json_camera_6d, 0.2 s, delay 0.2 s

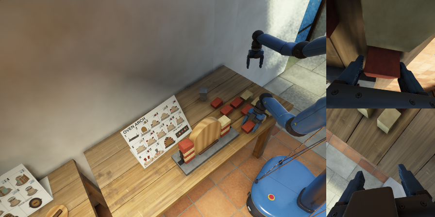R 679 -316 1494, 13 82 56, -98 1 21, 78. L 574 122 1342, -26 82 50, 56 56 -61, 73. Base. Camera 1194, -16 -65 -74
{"right": {"position": [0.679, -0.316, 1.494], "rotation": [-0.165, 0.576, -0.800, -0.977, 0.014, 0.212], "gripper": 0.078}, "left": {"position": [0.574, 0.122, 1.342], "rotation": [0.786, -0.121, 0.606, 0.560, 0.556, -0.615], "gripper": 0.073}, "base": [0.000, 0.000, 0.000]}

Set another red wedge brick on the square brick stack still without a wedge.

{"right": {"position": [0.679, -0.316, 1.494], "rotation": [-0.165, 0.576, -0.800, -0.977, 0.014, 0.212], "gripper": 0.078}, "left": {"position": [0.574, 0.122, 1.342], "rotation": [0.786, -0.121, 0.606, 0.559, 0.556, -0.615], "gripper": 0.042}, "base": [0.000, 0.000, 0.000]}
